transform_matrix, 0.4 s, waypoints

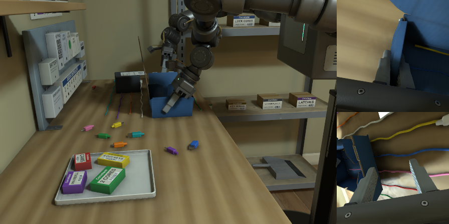R 590 -308 68, 15 63 -76, 13 -78 -62, 55. L 556 53 35, 59 10 -80, 17 -99 0, 9. Base. Camera 489 1052 371, 6 -94 -33, -100 -5 -2
right matrix: 0.980 0.129 0.153 0.590 0.003 -0.776 0.631 -0.308 0.200 -0.618 -0.760 0.068; gripper: 0.055
left matrix: 0.788 0.166 0.592 0.556 0.133 -0.986 0.100 0.053 0.601 0.000 -0.799 0.035; gripper: 0.009
base: 0.000 0.000 0.000

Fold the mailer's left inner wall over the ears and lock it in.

right matrix: 0.981 0.126 0.150 0.593 0.003 -0.775 0.632 -0.308 0.196 -0.619 -0.760 0.067
left matrix: 0.789 0.166 0.592 0.558 0.133 -0.986 0.100 0.053 0.600 -0.001 -0.800 0.033; gripper: 0.005
base: 0.000 0.000 -0.001
